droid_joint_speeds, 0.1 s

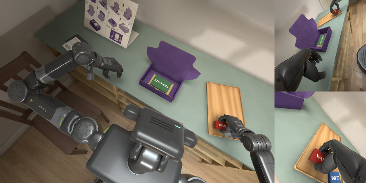R joints 99 92 -90 122 79 -53 17, 440 -372 840, 0 0 -100, 96 29 0, 40, tips 16 18 124, 21 73 125, 4 72 125, -12 72 122, -27 68 109. L joints 104 91 -69 127 113 -73 -10, 360 299 964, 0 0 -100, -65 76 0, 39, tips 15 -20 124, 21 -74 126, 4 -73 125, -12 -74 121, -27 -77 109. Torso joints 172. Base. Camera 77 39 1602, 38 15 -91, 46 -89 5

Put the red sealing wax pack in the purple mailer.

[0.24, -0.05, 0.39, -0.06, 0.36, -0.54, -0.08, 0.74, 0.000, 0.000, 0.000, 0.000, 0.000, 0.000, 0.000, 0.000, 0.000, 0.000, 0.000, 0.000, 0.000, 0.000, 0.000, 0.00, 0.00, 0.00, 0.00, 0.00, 0.00, 0.00, 0.60, 0.000, 0.000, 0.000, 0.000, 0.000, 0.000, 0.000, 0.000, 0.000, 0.000, 0.000, 0.000, 0.000, 0.000, 0.000, 0.000, 0.000, 0.000, 0.00]
